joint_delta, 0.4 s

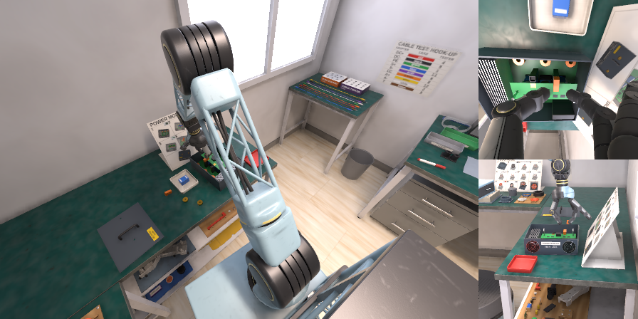R joints -2 36 -7 105 -7 33 -11, 742 -83 128, 10 -15 -98, 97 23 7, 30, tips 0 -28 175, 30 123 159, 0 25 178, -30 125 157. Torso joints 480. Camera 7 159 861, 57 -38 -73, -55 -84 0

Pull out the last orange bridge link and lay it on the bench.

R498512498502498485504501t500499500i500502498m500500500r500501500
